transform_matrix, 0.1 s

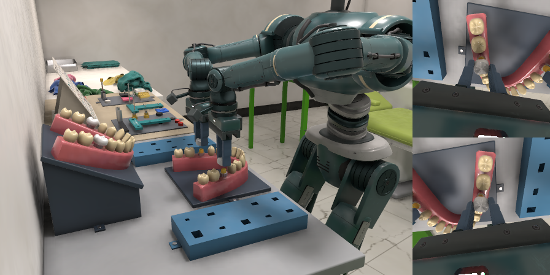R 426 -78 101, 0 -1 -100, 10 -100 1, 29. L 426 82 100, 0 0 -100, -9 -100 0, 29. Base. Camera 799 886 469, -35 -88 -33, -92 38 -2
right matrix: 0.995 0.099 0.005 0.426 0.099 -0.995 -0.005 -0.078 0.004 0.005 -1.000 0.101; gripper: 0.029
left matrix: 0.996 -0.089 -0.005 0.426 -0.089 -0.996 0.001 0.082 -0.005 -0.001 -1.000 0.100; gripper: 0.029
base: 0.000 0.000 0.000

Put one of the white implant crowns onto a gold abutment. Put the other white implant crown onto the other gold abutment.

right matrix: 0.994 0.106 0.002 0.426 0.106 -0.994 -0.003 -0.077 0.001 0.003 -1.000 0.101; gripper: 0.024
left matrix: 0.995 -0.105 -0.004 0.426 -0.105 -0.995 0.001 0.081 -0.004 -0.001 -1.000 0.100; gripper: 0.024
